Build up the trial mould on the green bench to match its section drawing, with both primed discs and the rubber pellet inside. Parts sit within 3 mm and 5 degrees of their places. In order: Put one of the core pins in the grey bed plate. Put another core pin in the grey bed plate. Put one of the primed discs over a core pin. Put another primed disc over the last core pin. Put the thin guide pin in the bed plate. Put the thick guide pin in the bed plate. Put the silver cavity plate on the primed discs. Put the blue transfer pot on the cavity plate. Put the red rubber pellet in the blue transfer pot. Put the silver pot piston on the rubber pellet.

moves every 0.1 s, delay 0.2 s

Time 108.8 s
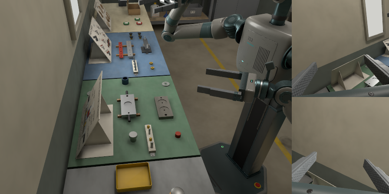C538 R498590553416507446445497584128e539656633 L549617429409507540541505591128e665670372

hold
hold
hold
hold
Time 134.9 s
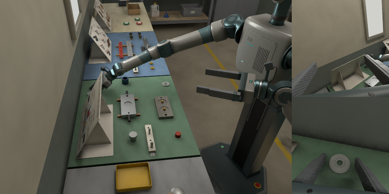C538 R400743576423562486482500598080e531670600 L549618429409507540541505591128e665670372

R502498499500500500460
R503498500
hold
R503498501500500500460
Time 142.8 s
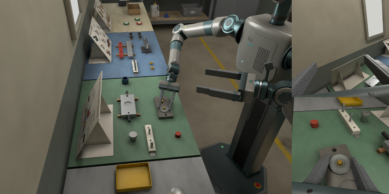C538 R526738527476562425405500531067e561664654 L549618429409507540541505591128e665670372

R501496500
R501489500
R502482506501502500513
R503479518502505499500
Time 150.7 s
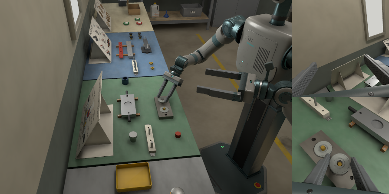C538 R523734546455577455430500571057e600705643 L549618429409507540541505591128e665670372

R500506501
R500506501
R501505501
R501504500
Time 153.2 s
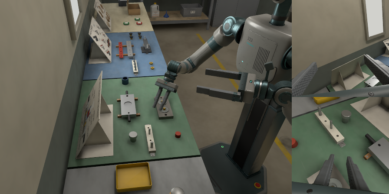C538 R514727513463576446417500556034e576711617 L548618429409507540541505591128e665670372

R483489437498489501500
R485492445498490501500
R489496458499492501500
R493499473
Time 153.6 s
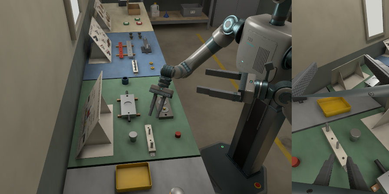C538 R508724492471575441411500545034e564710599 L549618428409507540541505591128e665670372

hold
R499499495499499500500
hold
hold
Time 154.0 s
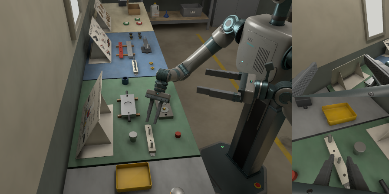C538 R505723480474574438408500539034e560708590 L549618428409507540541505591128e665670372

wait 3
R501499502
hold
hold
R499507499
R497515495
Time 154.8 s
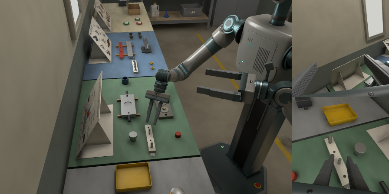C538 R504723480475574438408500538034e560708590 L549618428409507540541505591128e665670372

R496524492
R496528490500500501500
R496528491
R497524493
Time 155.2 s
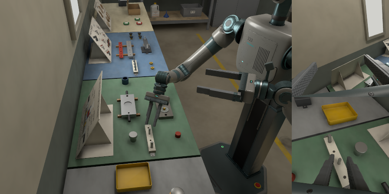C538 R504727479475574438408501538034e560709589 L549618428409507540541505591128e665670372

R498516496
hold
hold
hold
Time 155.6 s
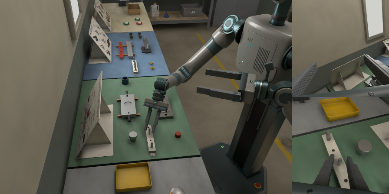C538 R502735476474574438408500538034e562711587 L549618428409507540541505591128e665670372

hold
R501499501500500500467
hold
hold
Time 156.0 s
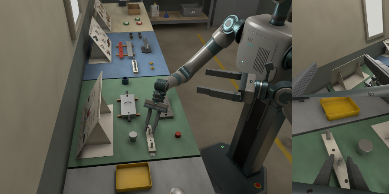C538 R502736476474574438408500538034e563711587 L549618428409507540541505591128e665670372

hold
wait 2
R500491501
R501483502
R502478508500501500500
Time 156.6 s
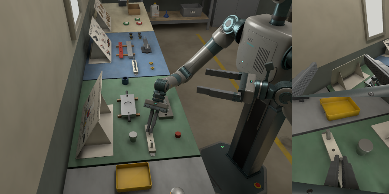C538 R502736475474574438408500538009e563711587 L549618428409507540541505591128e665670372

R504479518500503500500
R508482534500506500500e509502523
R512486550500509500500
R515491562500511500500
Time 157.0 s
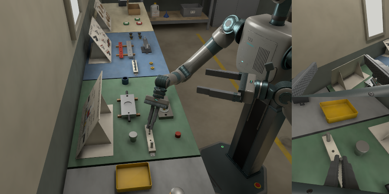C538 R503731478473574439408500540009e562710588 L549618428409507540541505591128e665670372

R516494569500512500500
R517496571500512500500
R517497573500513499500
R517497573500513500500
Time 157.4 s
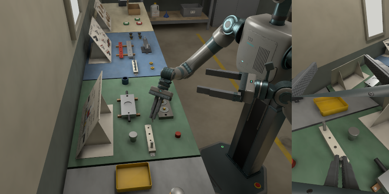C538 R507728497466574442414500550009e568711602 L549618428409507541541505591128e665670372

R517497573500513500500
R518497573500513500500
R518497573500513500500
R518497572500513500500
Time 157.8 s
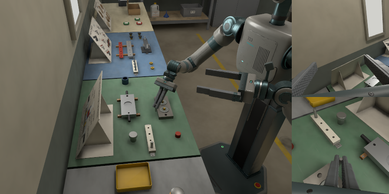C538 R513727520458574447422500562009e579710621 L549618429409507541541505591128e665670372

R517498571501513500500
R516500568501512500500
R515504563501511500500
R512509548500509500500
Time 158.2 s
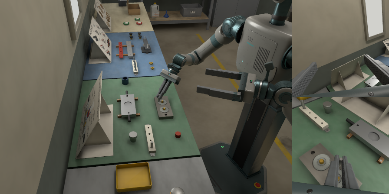C538 R518726543451574453431500573009e593705639 L549618429409507541541505591128e665670372

R509513532
R505511517
hold
R501502503501501500500
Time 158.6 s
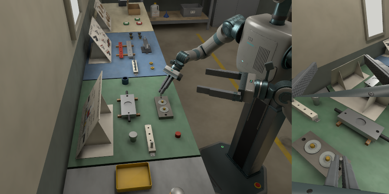C538 R522729558448574458438501578009e607700651 L549618429409507540541505591128e665670372

R501500502
hold
hold
hold
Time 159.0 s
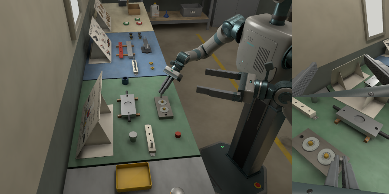C538 R522730559447574459439500579009e609699651 L548618429409507540541505591128e665670372

R501501500499500501500
R501503499
R501505499
R501505500
R501506500
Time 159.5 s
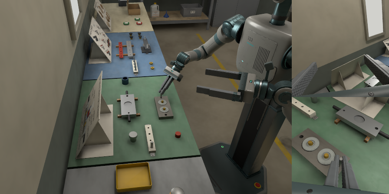C538 R522731559447574459439500579009e609700651 L548618429409507540541505591128e665670372

R501506500
R501506500
R501506501
R501506501
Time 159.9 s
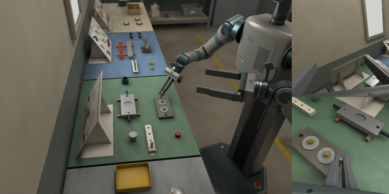C538 R522733558447574459439500579009e611700651 L549618429409507540541505591128e665670372

R501507501
R501507501
R501506501
R501504501
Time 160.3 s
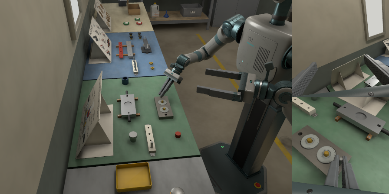C538 R522735558447574458439500579009e612701650 L549618429409507540541505591128e665670372

hold
hold
hold
R501500501500500500514
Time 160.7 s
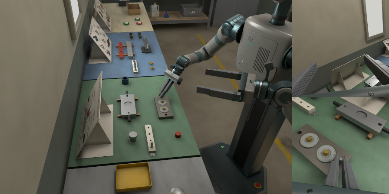C538 R522737558447574458439500579009e613702650 L549618429409507540541505591128e665670372

hold
hold
hold
R501498500
R501490500
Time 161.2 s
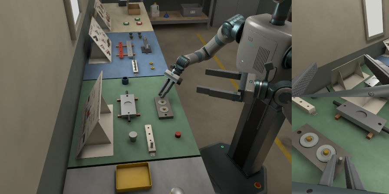C538 R522737559447574458439500579023e613702650 L549618429409507540541505591128e665670372

R501480499
R499473494500499500500
R498471486500497500513
R495475468500494500500
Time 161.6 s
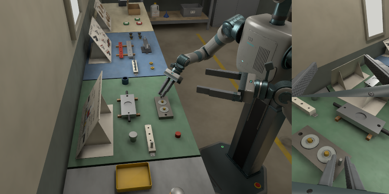C538 R522734558447574458439500579023e612701650 L549618429409507540541505591128e665670372

R493480451500491500500
R491486436500489500500
R490490429500487500500
R490493426499486501500
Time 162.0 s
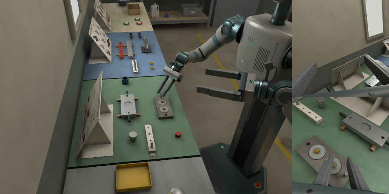C538 R520726548449574455434500575036e602703646 L549618429409507540541505591128e665670372

R490494425499486501500
R490495424499486501500
R490494424499486500500
R490495424500486500500
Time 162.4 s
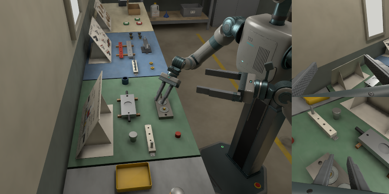C538 R517725524456573448424500565036e587709629 L548618429409507540541505591128e665670372

R490494424499486500500
R491495425499486501500
R491494425499486501500
R491495425499486500500
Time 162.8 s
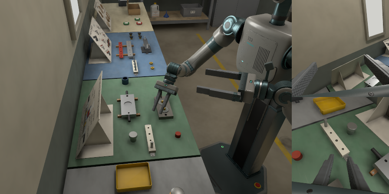C538 R513723500464573442415500552036e573712609 L548618428409507540541505591128e665670372

R490494426499486500500
R490496428499487500500
R491497432499487501500
R493500445499490501500
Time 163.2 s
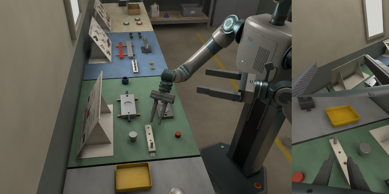C538 R510722476474573437408500538036e562710590 L549618428409507540541505591128e665670372

R495502460499493501500
R498502478499496500500
R499501490
hold
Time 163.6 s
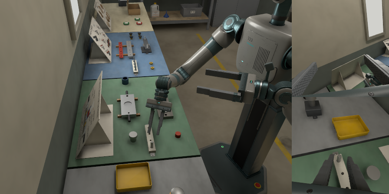C538 R507723458480573434404499528036e556706574 L549618428409507540541505591128e665670372

hold
hold
hold
R499507498
R498516494e505504491
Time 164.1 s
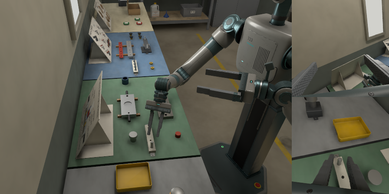C538 R507723456481572434404500527036e555705572 L549618428409507540541505591128e665670372

R497525491e507505488
R497528489e508506488
R497528490500500500500e507505489
R498524492
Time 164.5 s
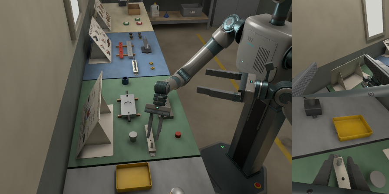C538 R506728454481572434404500527036e557706571 L549618428409507540541505591128e665670372

R499516496
hold
hold
hold
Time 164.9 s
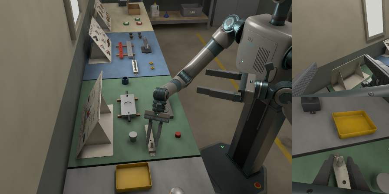C538 R506736451482573434404500527036e559708568 L549618428409507540541505591128e665670372

hold
R500499501500500500464
hold
hold
hold
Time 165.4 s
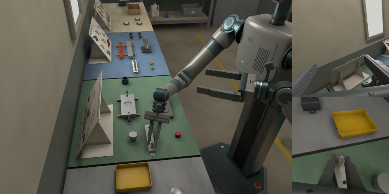C538 R506736451481573434404500527013e559708568 L549618428409507540541505591128e665670372

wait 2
R501490501
R501482502
R503477509500501500500
R507478520500502500500
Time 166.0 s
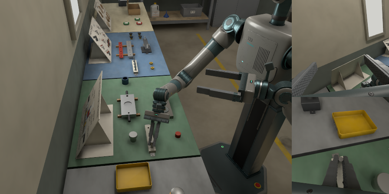C538 R506735451481573434404500527013e559708568 L549618428409507540541505591128e665670372

R513484537500504500500
R518489553500505500500
R522493564500507500500
R525496570500507500500
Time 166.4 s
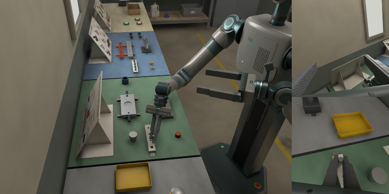C538 R508729458479573434405500530013e558708572 L549618428409507541541505591128e665670372

R526498572500508500500e529512562
R526500573500508500500e532509563
R526500573500508499500e534506564
R526500572500508499500
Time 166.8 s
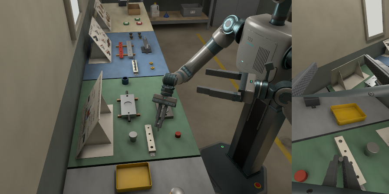C538 R515728480474572436407499538013e565712591 L549618428409507541541505591128e665670372

R525500571500507500500
R523502567500507500500
R519504555500506500500
R514506540
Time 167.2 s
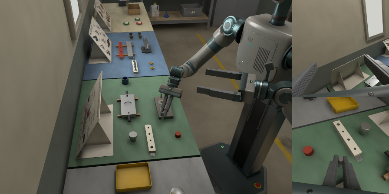C538 R523728502469572439411500545013e576713611 L549618428409507541541505591128e665670372

R509505524
hold
R502501505500501500500
hold
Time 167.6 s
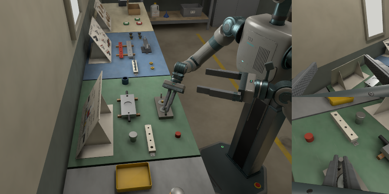C538 R527729515466572440413500549013e585711626 L549618429409507540541505591128e665670372

hold
hold
R501499500
R501501500
R502504499
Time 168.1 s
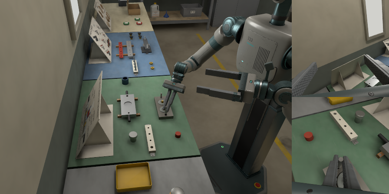C538 R527730515466572440413500550013e586711627 L549618429409507540541505591128e665670372

R502506500
R502506500
R501506501
R501506501
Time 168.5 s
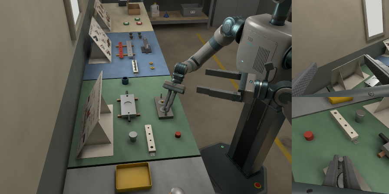C538 R528731515466572440413500550013e587711627 L549618428409507540541505591128e665670372

R501507501
R501507501
R501506501
R500506501
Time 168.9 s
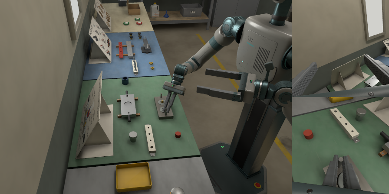C538 R528734515466572440413500550013e588711627 L549618429409507540541505591128e665670372

R500506501
R500506501
hold
hold
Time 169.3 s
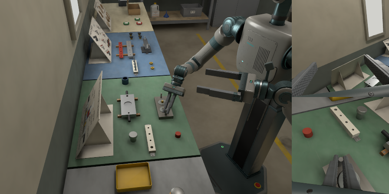C538 R528736515466572440413500550013e589712627 L549618429409507540541505591128e665670372

R501501501
hold
hold
R500499501500500500500
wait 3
R501499501500500500513
